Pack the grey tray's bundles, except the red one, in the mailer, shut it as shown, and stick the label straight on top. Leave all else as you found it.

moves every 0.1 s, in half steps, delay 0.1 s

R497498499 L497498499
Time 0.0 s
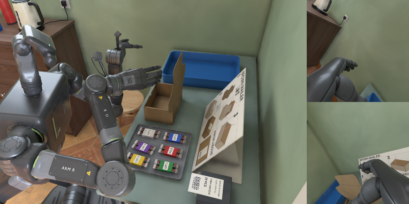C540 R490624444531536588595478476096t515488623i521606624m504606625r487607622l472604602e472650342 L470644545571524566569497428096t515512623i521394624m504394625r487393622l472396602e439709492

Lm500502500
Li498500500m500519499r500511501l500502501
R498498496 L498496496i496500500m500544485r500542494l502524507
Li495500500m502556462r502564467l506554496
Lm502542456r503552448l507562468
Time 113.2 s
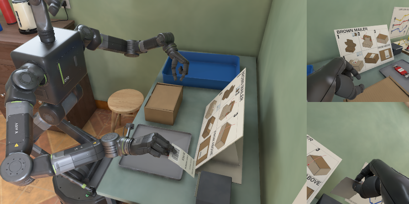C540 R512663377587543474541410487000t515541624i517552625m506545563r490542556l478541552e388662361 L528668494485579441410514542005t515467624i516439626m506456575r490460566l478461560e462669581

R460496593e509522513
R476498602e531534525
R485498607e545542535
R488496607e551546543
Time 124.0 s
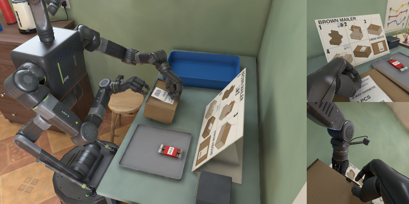C540 R487681487585542468539409486005t514532624i516562625m506543574r490540566l479539559e417696430 L519685477488582444411516542000t515453620i516439626m506456575r490460566l478461560e459678573

R477486481t500498500i499502500 Lt487525504
R481476463t500492500i499508500 L499528498t486525503
R495468446e504492455 L497528499t486519501
R505464435e507486447 L497526499t485513500
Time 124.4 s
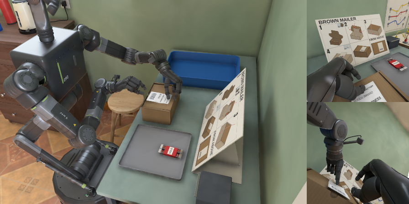C540 R482677482585542469539409486012t514528624i515566625m506543574r490540566l479539559e416696426 L518685478488582445410515542008t516471625i516439626m506456575r490460566l478461560e459678573

R507462431e502486443 L493524499t485512500
R510468432t501500500e500486444 L489522501t485511500
R518474434e498484443 L487520502t486511500
R527484434e496482444 L490518503
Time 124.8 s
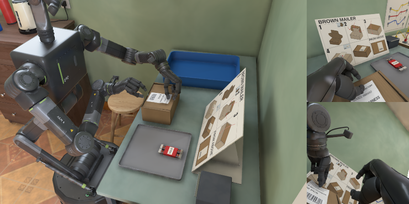C540 R484669468585542469540409486017t515524624i515569625m506543574r490540566l479540559e417693413 L518685478488582445410515542006t515468624i516439626m506456575r490460566l478461560e459678574

R534492435e494480445 L490516503
R537498436e493478447 L491516505t489514501
R536498439e492478450 L493516504
R524498459e494484467
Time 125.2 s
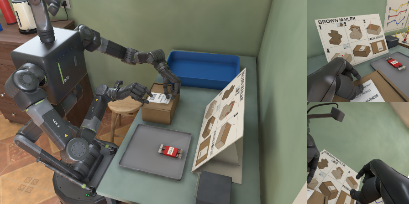C540 R492668454585542469539409486017t515525624i515569625m506543574r490540566l479539559e415689401 L517685478488583445410515542004t513467624i516439626m506456575r490460566l478461560e459678575

R508498485 Lt491515502
hold
Lt492515502
hold
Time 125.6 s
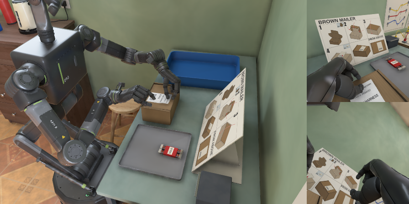C540 R494667450585542469539409486017t515525624i515569625m506543574r490540566l479540559e415687396 L516685478488583445410515542004t513466624i516439626m506456575r490460566l478461560e459678575

Lt493516501
R498500501
R496500502
R495498503 Lt494516502
R496498502
Lt494516502
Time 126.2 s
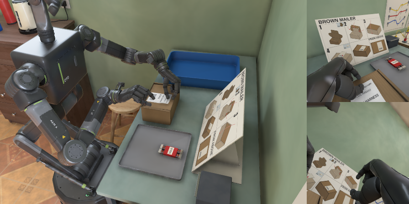C540 R493667451585542469539409486017t515525624i515569625m506543574r490540566l479540559e415687397 L517685478488583445410515542004t514467624i516439626m506456575r490460566l478461560e459678575

Lt494516502
L494514501
L494500501
L491484500503500501500t494516502
L464482505e492492520
